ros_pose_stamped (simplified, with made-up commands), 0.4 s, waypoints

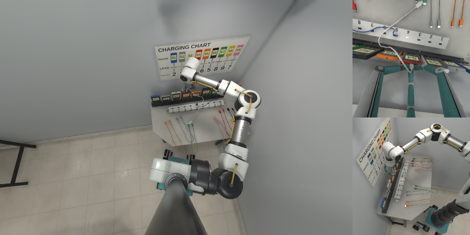R 630 43 177, 7 5 -100, -1 100 5, 2, tips 0 -10 198, 6 8 198, -3 0 196. Base. Camera 36 6 1082, 35 7 -93, 20 -98 0
pose: {position: {x: 0.6302, y: 0.0432, z: 0.1771}, orientation: {x: -0.004, y: 0.999, z: 0.024, w: 0.037}}
gripper: {position: 0.0022}
thumb: {thumb_x: 0.0000, thumb_y: -0.0101, thumb_z: 0.1978}
index: {index_x: 0.0061, index_y: 0.0076, index_z: 0.1981}
middle: {middle_x: -0.0027, middle_y: 0.0004, middle_z: 0.1957}
base: {forward: 0.0000, left: 0.0000, turn_left: 0.000}

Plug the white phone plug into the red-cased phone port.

pose: {position: {x: 0.6283, y: 0.0418, z: 0.1689}, orientation: {x: -0.005, y: 0.999, z: 0.024, w: 0.037}}
gripper: {position: 0.0068}
thumb: {thumb_x: 0.0000, thumb_y: 0.0075, thumb_z: 0.1911}
index: {index_x: -0.0054, index_y: -0.0139, index_z: 0.1907}
middle: {middle_x: 0.0059, middle_y: -0.0027, middle_z: 0.1921}
